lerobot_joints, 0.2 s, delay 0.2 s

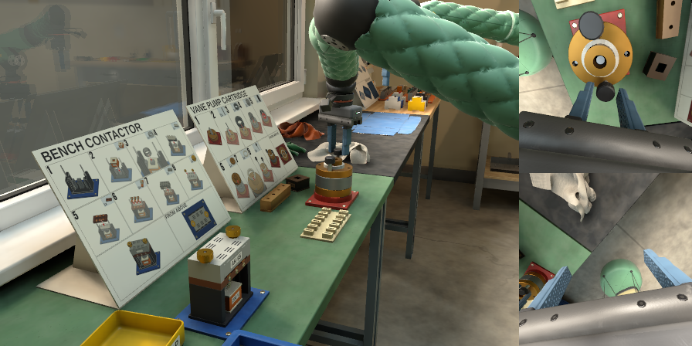R joints 117 48 -98 100 -70 98 -108, 756 -249 280, 0 1 -100, -32 -95 0, 110. L joints 125 32 -123 105 116 -72 144, 749 103 132, 0 0 -100, 99 -10 0, 35. Torso joints 463. Camera 51 1209 474, 63 -71 -30, -75 -66 -1
{"right_j1.pos": 117.3, "right_j2.pos": 47.8, "right_j3.pos": -98.0, "right_j4.pos": 100.3, "right_j5.pos": -70.0, "right_j6.pos": 98.4, "right_j7.pos": -108.3, "right_grip.pos": 100, "left_j1.pos": 124.6, "left_j2.pos": 32.4, "left_j3.pos": -122.6, "left_j4.pos": 105.1, "left_j5.pos": 115.6, "left_j6.pos": -71.8, "left_j7.pos": 144.5, "left_grip.pos": 32, "t1.pos": 462.9}

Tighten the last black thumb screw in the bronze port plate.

{"right_j1.pos": 117.3, "right_j2.pos": 47.8, "right_j3.pos": -98.0, "right_j4.pos": 100.3, "right_j5.pos": -69.9, "right_j6.pos": 98.4, "right_j7.pos": -108.4, "right_grip.pos": 100, "left_j1.pos": 124.2, "left_j2.pos": 32.7, "left_j3.pos": -122.0, "left_j4.pos": 105.2, "left_j5.pos": 115.0, "left_j6.pos": -72.1, "left_j7.pos": 138.7, "left_grip.pos": 0, "t1.pos": 462.6}
